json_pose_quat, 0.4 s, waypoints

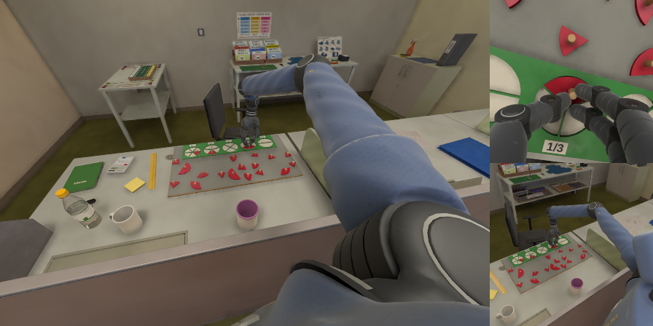R 897 -593 49, -11 15 -98, 16 98 13, 0, tips 0 -12 177, 15 14 179, -15 8 177. Base. Head -34 42. Camera 128 -54 725, 62 -41 -67, -55 -83 0
{"arm": {"position": [0.897, -0.593, 0.049], "rotation": [0.062, -0.078, -0.992, -0.073], "gripper": 0.000, "thumb": [0.000, -0.012, 0.177], "index": [0.015, 0.014, 0.179], "middle": [-0.015, 0.008, 0.177]}, "base": [0.000, 0.000, 0.000], "head": [-0.586, 0.729]}

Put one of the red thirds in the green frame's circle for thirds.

{"arm": {"position": [0.896, -0.593, 0.046], "rotation": [0.062, -0.079, -0.992, -0.073], "index": [0.015, 0.015, 0.179], "middle": [-0.015, 0.009, 0.177]}, "head": [-0.583, 0.727]}
